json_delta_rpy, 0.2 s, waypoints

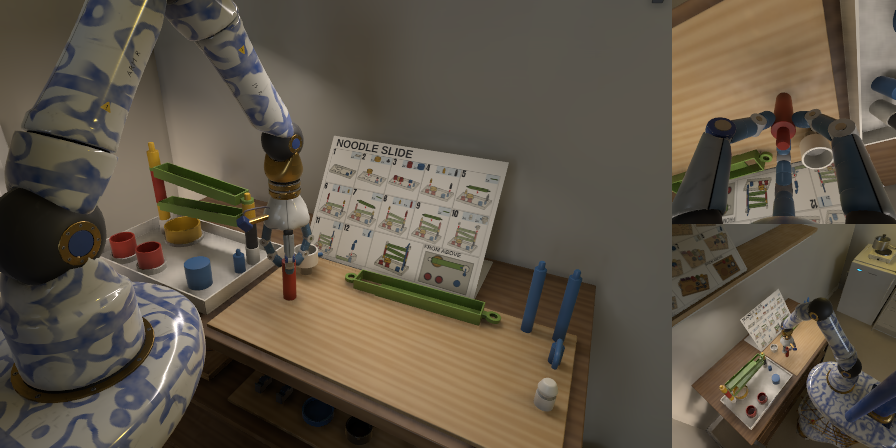R 456 -25 94, 0 0 -100, 77 64 0, 23, tips 0 -20 145, 16 9 145, -17 9 145. Base. Camera -151 -484 554, 78 45 -44, 50 -87 0

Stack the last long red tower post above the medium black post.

{"arm": {"position": {"x": 0.1, "y": 0.1, "z": 16.3}, "grip": 0.05, "thumb": {"thumb_x": 0.0, "thumb_y": 8.8, "thumb_z": -3.8}, "index": {"index_x": -10.9, "index_y": -7.0, "index_z": -5.8}, "middle": {"middle_x": 9.9, "middle_y": -5.1, "middle_z": -4.7}}, "base": {"forward": 0.1, "left": 0.2, "turn_left": 0.0}}
